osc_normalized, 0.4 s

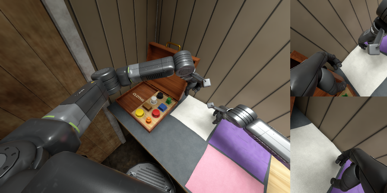R 489 -277 883, 0 0 -100, 97 -26 0, 43, tips 15 18 124, 24 76 126, 6 76 125, -10 40 66, -21 39 59. L 508 -90 1036, 3 -3 -100, -73 68 -4, 42, tips 15 -18 124, 24 -75 125, 6 -75 125, -10 -41 66, -22 -39 60. Base. Head 18 48. Camera 73 22 1431, 62 21 -75, 31 -95 -1

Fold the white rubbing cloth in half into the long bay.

[0.003, -0.001, -0.052, 0.000, 0.000, 0.000, 0.11, 0.000, 0.000, 0.000, 0.000, 0.000, 0.000, 0.000, 0.000, 0.000, 0.000, 0.000, 0.000, 0.000, 0.000, 0.000, 0.117, -0.088, -0.314, 0.019, 0.016, -0.022, 0.14, 0.000, 0.000, 0.000, 0.000, 0.000, 0.000, 0.000, 0.000, 0.000, 0.000, 0.000, 0.000, 0.000, 0.000, 0.000, 0.000, 0.000, 0.000, 0.000, 0.000]
